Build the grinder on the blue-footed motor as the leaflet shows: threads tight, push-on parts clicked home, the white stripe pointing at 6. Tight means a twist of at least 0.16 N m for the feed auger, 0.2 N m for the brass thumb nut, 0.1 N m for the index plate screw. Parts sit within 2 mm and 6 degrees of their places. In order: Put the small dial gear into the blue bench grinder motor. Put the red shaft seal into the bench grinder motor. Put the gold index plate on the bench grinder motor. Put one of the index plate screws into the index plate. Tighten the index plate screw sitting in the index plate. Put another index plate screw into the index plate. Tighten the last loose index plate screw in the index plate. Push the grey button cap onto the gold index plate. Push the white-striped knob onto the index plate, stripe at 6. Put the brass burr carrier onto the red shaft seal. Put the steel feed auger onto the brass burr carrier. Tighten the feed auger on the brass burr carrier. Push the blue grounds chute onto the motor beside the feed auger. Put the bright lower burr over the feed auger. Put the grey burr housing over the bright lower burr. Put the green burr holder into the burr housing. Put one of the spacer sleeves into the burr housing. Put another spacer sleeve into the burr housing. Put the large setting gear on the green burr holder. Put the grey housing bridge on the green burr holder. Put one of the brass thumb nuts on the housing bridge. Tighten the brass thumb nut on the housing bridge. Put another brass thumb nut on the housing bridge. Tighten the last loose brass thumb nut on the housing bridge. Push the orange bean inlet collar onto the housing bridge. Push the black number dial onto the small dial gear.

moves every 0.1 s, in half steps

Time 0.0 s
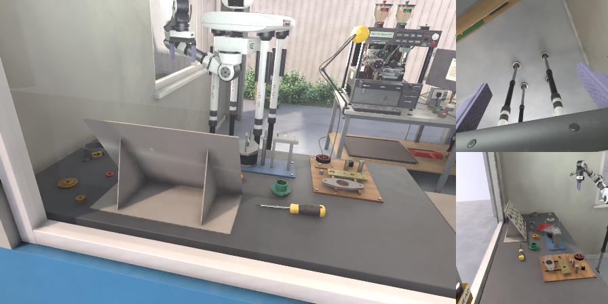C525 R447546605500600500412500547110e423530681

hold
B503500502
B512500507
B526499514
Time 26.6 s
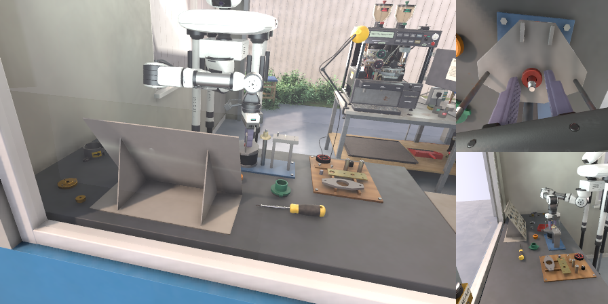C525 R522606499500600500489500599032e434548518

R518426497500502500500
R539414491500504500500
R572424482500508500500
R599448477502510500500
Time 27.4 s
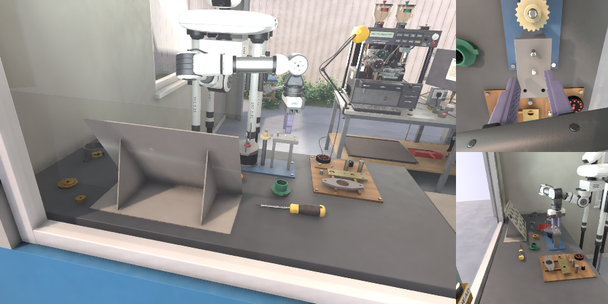C525 R559588490499600500502500600032e466536504

R632512467500514498500
R632512467500514498500
R634512466498512498500
R634516466498512498500
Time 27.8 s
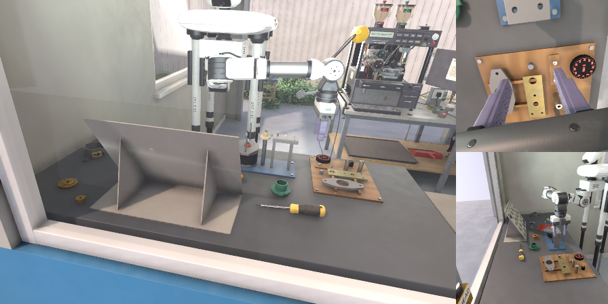C525 R583590484500600501510499599055e494538500

R628530468498514498500
R618552469498514500500
R599580473498510500500
R574600480498506498500
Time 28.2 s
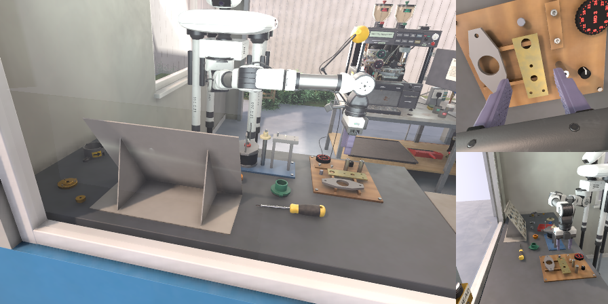C525 R609602478499600501519500598055e520545503

R542598486498504498500
R521580492
R507554495
R502534498
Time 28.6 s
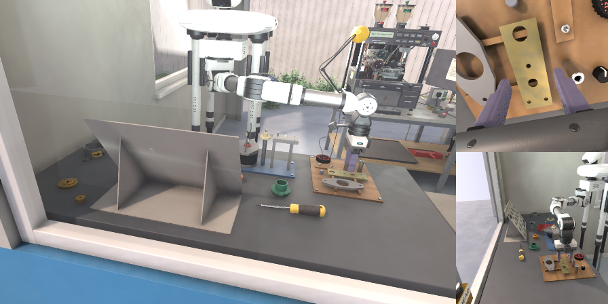C525 R613616477500600500521500598055e527554504

R498516498
hold
hold
hold
R500516498
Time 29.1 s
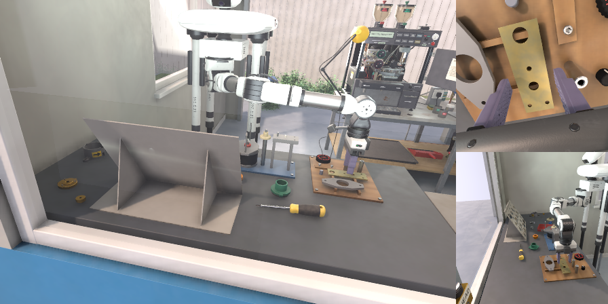C525 R613617477500600500521500598055e527554504

R499530496
R500530498
R500516500
hold
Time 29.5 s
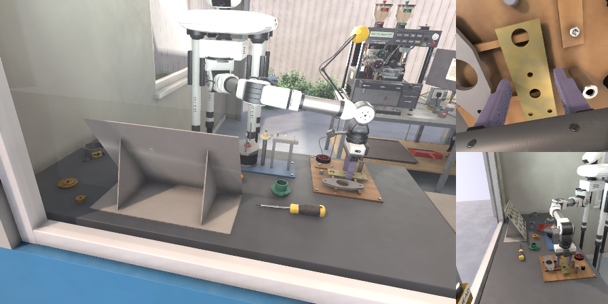C525 R613622476500600500521500598055e527557504

R500502500
hold
R500502500500500500473
hold
R500500500
hold
